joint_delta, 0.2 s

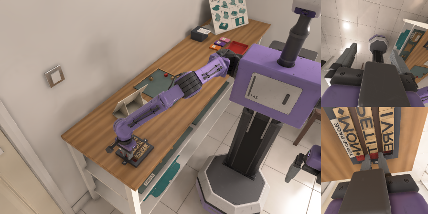R joints 102 4 -38 63 64 -62 152, 564 -472 36, 0 0 -100, 2 100 0, 22. L joints 146 8 26 56 19 -117 55, 573 192 469, 0 0 -100, 0 -100 0, 94. Torso joints 780. Base. Camera 1018 36 1033, -58 -40 -71, -57 82 0

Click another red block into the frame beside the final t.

R498501500497500500501515 L499499500498501499501500 B500500500
